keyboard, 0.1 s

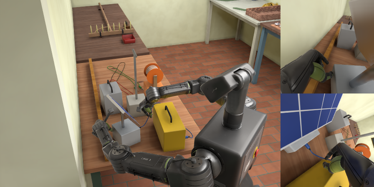R 21 954 1287, 30 94 13, -65 11 75, 1, tips 15 35 124, 16 59 125, 6 43 74, -10 40 66, -22 39 59. L -210 986 1218, 43 76 49, 76 -1 -65, 17, tips 16 -24 125, 15 -69 125, 6 -44 75, -10 -40 66, -21 -39 60. Base. Camera 1891, -2 53 85, 100 3 0

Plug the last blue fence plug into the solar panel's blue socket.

R> d2 f1 w2 k1 l1
